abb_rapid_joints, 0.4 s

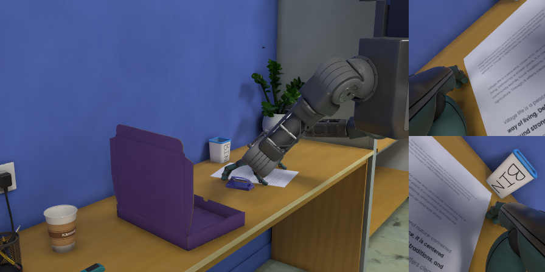R joints 45 -1 -44 47 21 -47 -1, 689 -8 745, 9 -13 -99, 84 55 1, 96, tips 15 -37 106, 21 130 107, 4 130 108, -13 131 104. L joints 34 23 -55 86 1 -91 80, 563 188 744, -7 12 -99, -80 -59 -2, 96, tips 15 37 105, 21 -129 107, 4 -129 108, -12 -131 104. Torso joints 338. Base. Camera -901 1185 1374, 85 -47 -24, -49 -87 -1
T_ROB_R: MoveAbsJ [45.3,-1.0,-44.2,47.2,20.6,-46.8,-0.7], vmax, fine, tool0;
T_ROB_R: g_MoveTo 96.0;
T_ROB_R: Set_thumb [15.4,-37.0,105.7];
T_ROB_R: Set_index [21.1,129.6,106.6];
T_ROB_R: Set_middle [4.2,130.3,108.1];
T_ROB_R: Set_ring [-12.8,130.6,104.1];
T_ROB_L: MoveAbsJ [33.6,23.3,-55.1,85.7,1.4,-91.4,79.6], vmax, fine, tool0;
T_ROB_L: g_MoveTo 96.0;
T_ROB_L: Set_thumb [14.6,36.5,105.2];
T_ROB_L: Set_index [20.8,-128.6,106.8];
T_ROB_L: Set_middle [3.7,-129.3,108.1];
T_ROB_L: Set_ring [-12.2,-131.1,104.0];
Set_torso [338.0];
Set_base [0.0,0.0,0.0];

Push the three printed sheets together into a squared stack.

T_ROB_R: MoveAbsJ [45.2,-0.9,-44.2,46.9,20.7,-47.3,-0.8], vmax, fine, tool0;
T_ROB_R: g_MoveTo 95.6;
T_ROB_R: Set_thumb [15.5,-36.0,104.7];
T_ROB_R: Set_index [21.4,129.6,107.5];
T_ROB_R: Set_middle [4.1,127.3,110.0];
T_ROB_R: Set_ring [-12.7,131.3,104.8];
T_ROB_L: MoveAbsJ [33.7,22.6,-55.5,84.7,1.6,-90.0,78.6], vmax, fine, tool0;
T_ROB_L: Set_thumb [14.0,35.3,105.7];
T_ROB_L: Set_index [21.2,-129.5,106.9];
T_ROB_L: Set_middle [2.6,-127.2,111.1];
T_ROB_L: Set_ring [-12.1,-131.2,103.9];
